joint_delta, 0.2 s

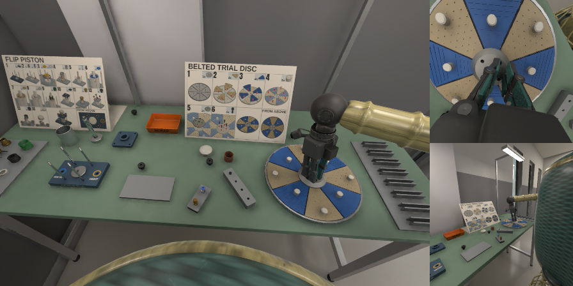R joints 94 49 83 122 -83 -97 -152, 576 -178 60, -16 -15 -98, -70 71 1, 16. Torso joints 603. Base. Head 17 47. Camera 127 22 601, 66 20 -73, 29 -96 0

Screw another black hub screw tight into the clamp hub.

R509495493505484491406500 T496 B500500500 E500500
